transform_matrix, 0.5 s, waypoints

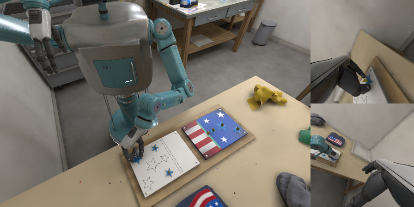R 359 -130 354, 0 0 -100, 100 0 0, 96, tips 15 -12 123, 21 106 124, 4 106 125. L 586 75 38, 41 12 -90, -48 87 -11, 11, tips 15 -27 124, 16 -62 125, 7 -44 73. Camera 826 137 615, -66 6 -75, 12 99 -2
right matrix: 0.000 1.000 0.000 0.359 1.000 0.000 0.000 -0.130 0.000 0.000 -1.000 0.354; gripper: 0.096; thumb: 0.015 -0.012 0.123; index: 0.021 0.106 0.124; middle: 0.004 0.106 0.125
left matrix: -0.774 -0.481 0.411 0.586 -0.479 0.870 0.117 0.075 -0.414 -0.106 -0.904 0.038; gripper: 0.011; thumb: 0.015 -0.027 0.124; index: 0.016 -0.062 0.125; middle: 0.007 -0.044 0.073

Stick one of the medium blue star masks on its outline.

right matrix: 0.000 1.000 0.000 0.359 1.000 0.000 0.000 -0.130 0.000 0.000 -1.000 0.353
left matrix: -0.774 -0.481 0.411 0.584 -0.479 0.870 0.116 0.091 -0.414 -0.107 -0.904 0.067; gripper: 0.007; thumb: 0.015 -0.030 0.124; index: 0.016 -0.061 0.125
